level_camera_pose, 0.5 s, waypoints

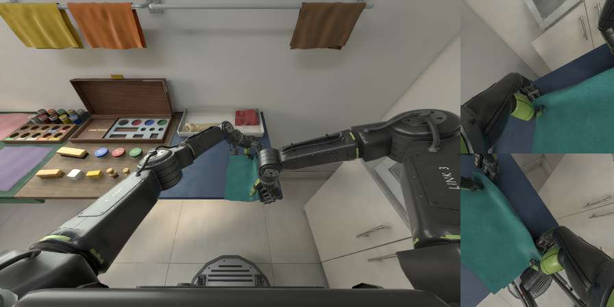R 102 564 280, -48 87 -14, 83 49 25, 18, tips 15 30 124, 21 63 125, 4 63 125, -12 63 121, -28 64 109. L 119 571 476, 21 98 1, -96 21 -17, 17, tips 15 -31 124, 21 -63 126, 4 -63 126, -12 -62 121, -27 -64 109. Base. Head 0 49. Camera 1390, 0 75 66, 100 0 0
R525641320452587486583549525018t500500500i500500500m500500500r500500500l500500500 L530643369521598501404521483017t500500500i500500500m500500500r500500500l500500500 B500500500 E500500

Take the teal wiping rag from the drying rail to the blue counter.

R529638320452587486583549525027t500496500i500505500m500505500r500505500l500507500 L531639369524597504405525479038t500512500i500494500m500493500r500490500l500491500
